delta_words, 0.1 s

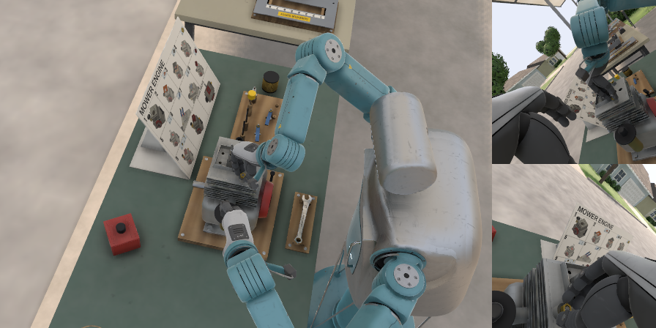R 93 1146 798, -1 100 0, -61 -1 79, 13, tips 14 32 125, 22 59 126, 4 62 126. L 63 1041 564, -8 94 33, 22 34 -91, 82, tips 15 2 125, 21 -96 126, 4 -96 125. Base. Camera 2169, 7 81 58, 100 -9 0

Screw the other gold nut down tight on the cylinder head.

R down 1 ccw 29 open 2t500500500i500502500m500500500 L left 1 down 1 away 1 tipaway 0t500500500i500500500m500499500 B500500500
